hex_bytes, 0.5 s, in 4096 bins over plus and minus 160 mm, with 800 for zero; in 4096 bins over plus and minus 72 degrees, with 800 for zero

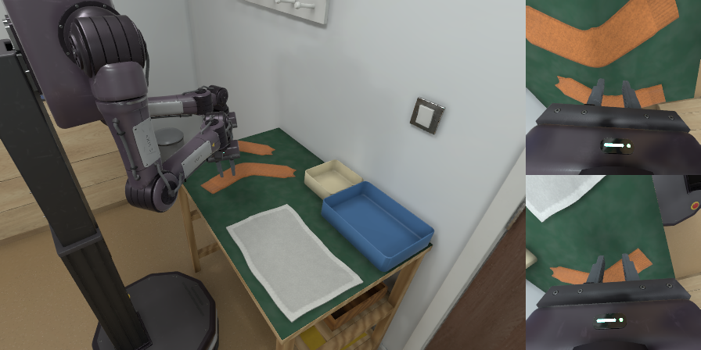R -123 675 898, 10 99 8, -99 11 -13, 32. L -146 675 1109, 10 99 7, -99 11 -13, 32. Base. Camera 803, 0 61 79, 100 -1 0

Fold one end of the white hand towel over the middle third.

7FF8037FF800800800B6A7FF8027FF800800800B47A4473B698
